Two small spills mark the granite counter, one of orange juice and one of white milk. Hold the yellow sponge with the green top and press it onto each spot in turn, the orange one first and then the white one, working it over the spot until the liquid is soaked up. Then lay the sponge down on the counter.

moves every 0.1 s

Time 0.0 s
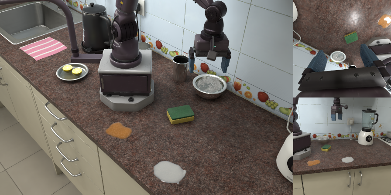C539 R549632452499600497400499497094e493552493

hold
R499501501500502499500
R498503503501505497500
R497507505502508495500
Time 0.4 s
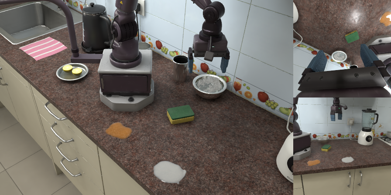C539 R548633453501600497400501500094e492551493

R496510508502511493500
R495513510503514491500
R496516510504515491500
R497519510504515491500
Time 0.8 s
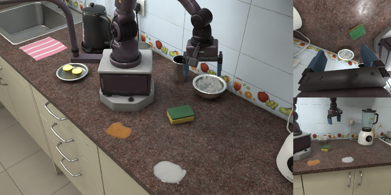C539 R547639458515599501404515523094e490550496

R497522510504516492500
R497524511504516492500
R497525511504516493500
R496526511505517494500
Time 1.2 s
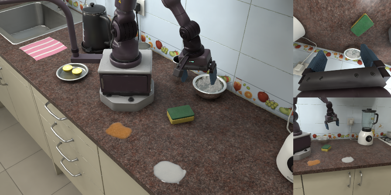C539 R545650462527596502415523547094e490551495

R494528511506517496500
R492529511506516497500
R491528512506516498500
R490527512507517499500
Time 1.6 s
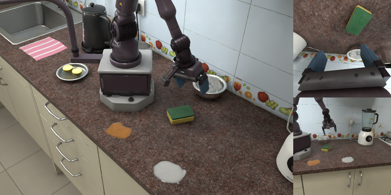C539 R542663467531595503431521569094e492553488

R490526511508517500500
R490525510508516500500
R490523509508516500500
R491521507508516500500
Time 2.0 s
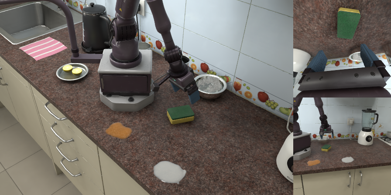C539 R537674471533594507451511586094e493558476

R494520505508515500500
R497517504507514499500
R499513502506512499500
R500509501505509499500
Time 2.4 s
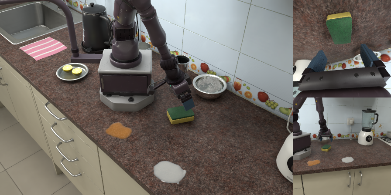C539 R536681473535593509469502595094e488567461

R501506500503506499500
R501503500502503499500
R500501500
R500500500500500500500
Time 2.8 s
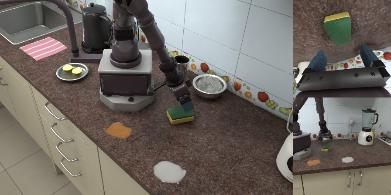C539 R536682473537592510473500596094e486570457

hold
hold
R499506500
R499516499e494522478
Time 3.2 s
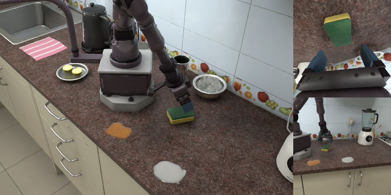C539 R536684473537593510473500596094e486571456

R499524499e493533471
R499528499
R499527499
R499522500
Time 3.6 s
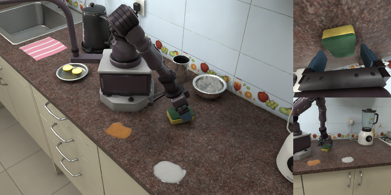C539 R536695472537592510473500596094e484586444

R500513500
hold
hold
R499500500500500500460
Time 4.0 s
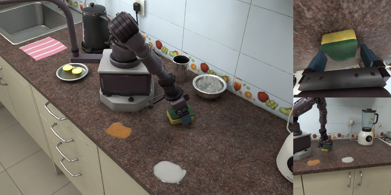C539 R536698472537593510473500596090e484590442

R500500500500500500460
R500500500500500500468
hold
hold
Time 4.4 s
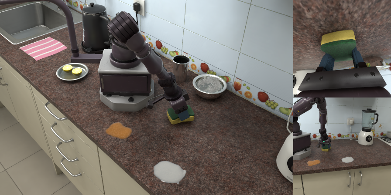C539 R536697472537592510473500596049e484590442

hold
hold
hold
R498492496500503499500
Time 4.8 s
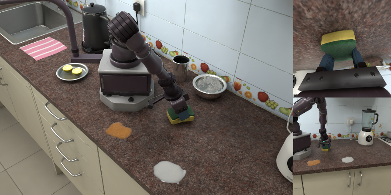C539 R536697472537592510474500596049e484590442

R493482491500506499500
R484478482499508499500
R474480474498510499500
R464484470499512500500
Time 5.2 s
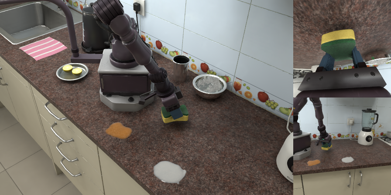C539 R527688463539592503487502599049e474580448

R458489469499512501500
R454494471498512501500
R452497476498512501500
R449500482499512502500
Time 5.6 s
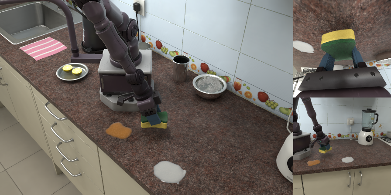C539 R506685451538592494506504600049e458573458

R447504488500512503500
R448507496501512502500
R450510502502511502500
R458513505502510501500
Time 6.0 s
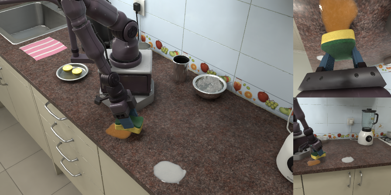C539 R484689450534594490523503597049e444573466

R466514506502508500500
R478515505502507500500
R489514502502505500500
R496509501501503501500
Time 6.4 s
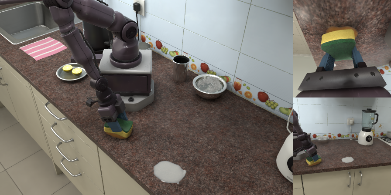C539 R475695452533594489532500595049e434579468

hold
R500500500500500500500
hold
hold
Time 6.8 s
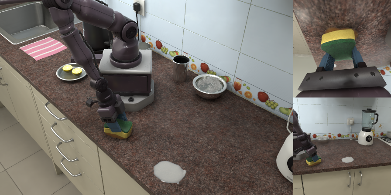C539 R475695452533594489532500595049e434580468

R500503500
R500506500
R500506500
R500505500
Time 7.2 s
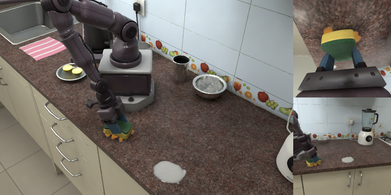C539 R475697452533594489532500595049e433582467

R500505500
R501505500
R503504502
R505503504
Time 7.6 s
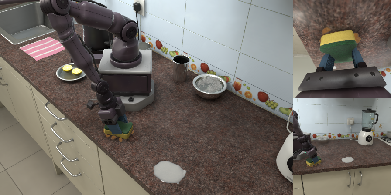C539 R476698452533594489532500595049e432583466

R504503507
R502502510
R497502511
R492502508
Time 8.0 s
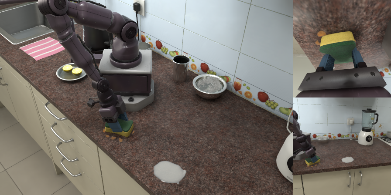C539 R475699456533594488532500595049e430584467

R487502500
R485502491
R489501483
R496501478
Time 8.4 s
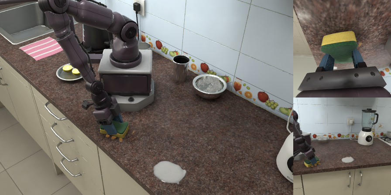C539 R471699451533594489532500595049e431583469

R503502479
R510502484
R515501491
R518501499
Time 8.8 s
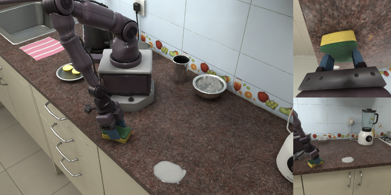C539 R475699446533594489532500595049e435583464

R518502509
R515502517
R510501522
R505501524
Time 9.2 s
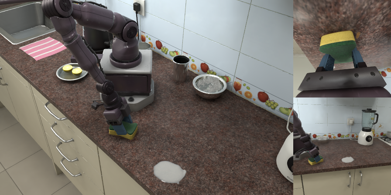C539 R480699453533594488532501595049e435584463

R497502521
R490502516
R485502509
R482502501
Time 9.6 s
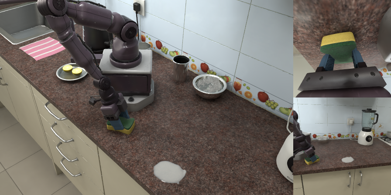C539 R476699458533594489532500595049e430585468

R482501491
R484501483
R490502478
R496502476
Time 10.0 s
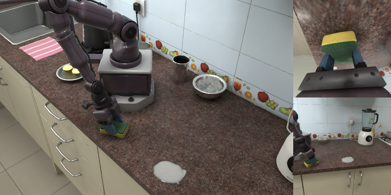C539 R471699451533594489532499595049e431583468

R503502479
R508501483
R507501490
hold
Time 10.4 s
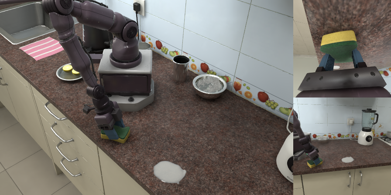C539 R473699446533594489532500595049e435582464

R501502498
hold
R501500498
R503493496500503500500
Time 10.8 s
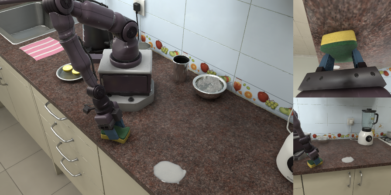C539 R473698445533594489532500595049e435582464

R507485492500507501500
R516480484499509501500
R524479475499510500500
R531482469499511499500
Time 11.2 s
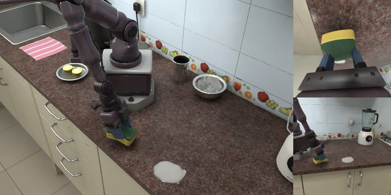C539 R481690437530594484546501589049e444575464

R535486465498512498500
R538490464498512497500
R539494465498511497500
R539497465498511497500
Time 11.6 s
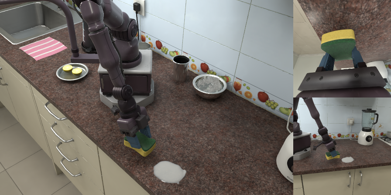C539 R498686422530592476561501580049e459573457

R539500466498511497500
R539505467498512497500
R537509470498512498500e528517482
R530513475499512499500e526518484
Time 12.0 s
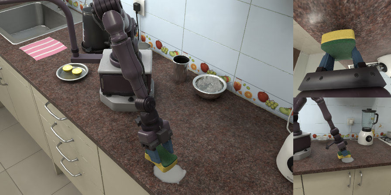C539 R515689408529591469574500567049e473578450

R521516480500511500500e525518487
R512516487500508500500e516516489
R505513494500506500500e507513492
R501508497e501507496
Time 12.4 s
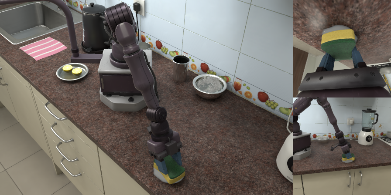C539 R520695403525591466581500558049e481585445

R500503499500501500500e500503498
Re499500500
hold
hold
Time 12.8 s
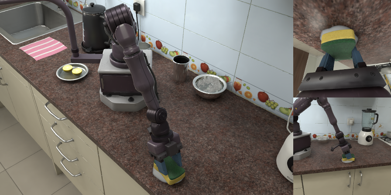C539 R520695403525591466582500558049e481585445

R500502500
R500505500
R500506500
R500505500
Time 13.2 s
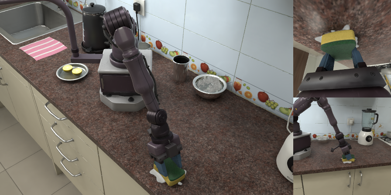C539 R520697403525591466582500558049e481587444

R500505500
R501505500
R504505501
R507504502
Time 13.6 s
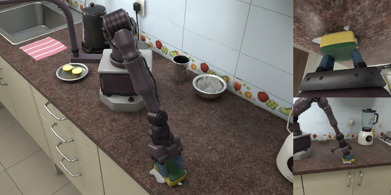C539 R521698403524591465582500558049e481588443

R509503505
R509503509
R504503513e490504498
R496502514e484504498
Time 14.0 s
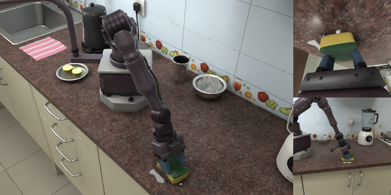C539 R523698406524590465582500558049e480589443

R487502509e482502499
R480503502e482501500
R477503491e488501500
R479503482e498500500
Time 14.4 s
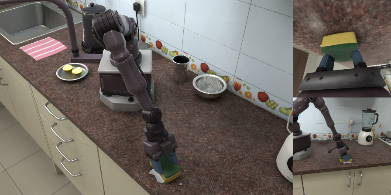C539 R515698405525591466581499558049e473589443

R487502477e510500499
R497502477e520501498
R508502482e527502499
R517501488e529502500
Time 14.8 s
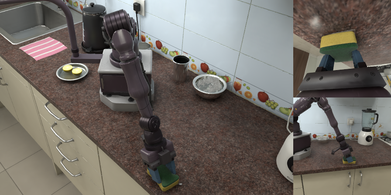C539 R516698397525591466582500558049e481589443

R524501497e526502501
R527502506e520502501
R525502515e509501500
R521502522e499501499
